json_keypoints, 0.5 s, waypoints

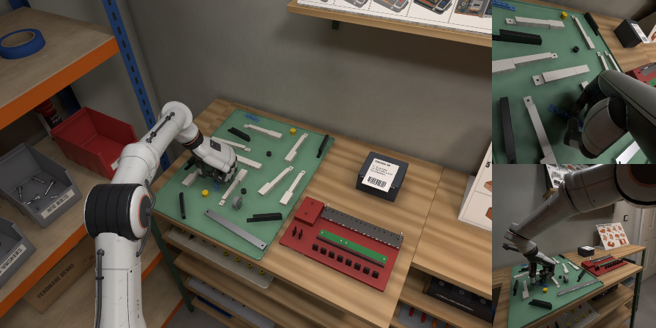R 712 220 888, -11 17 -98, 52 -83 -20, 0, tips 24 52 155, 26 78 158, 9 62 98, -14 58 87, -31 57 79. Base. Camera 62 -328 1801, 59 38 -71, 47 -88 -9
{"arm": {"points": [725.2, 199.3, 1005.6, 707.0, 228.3, 890.2, 717.5, 211.8, 886.1], "thumb": [24.2, 51.9, 155.1], "index": [26.0, 78.1, 157.5], "middle": [9.2, 62.1, 97.7], "ring": [-13.9, 57.8, 87.0], "little": [-30.7, 56.9, 78.8]}, "base": [0.0, 0.0, 0.000]}

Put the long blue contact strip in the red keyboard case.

{"arm": {"points": [724.9, 197.5, 1048.4, 706.7, 226.5, 932.9, 717.2, 210.0, 928.8], "thumb": [24.5, 55.1, 154.0], "index": [26.4, 75.7, 156.0], "middle": [9.1, 61.6, 98.4], "ring": [-14.0, 57.9, 86.6], "little": [-30.2, 56.9, 78.7]}}
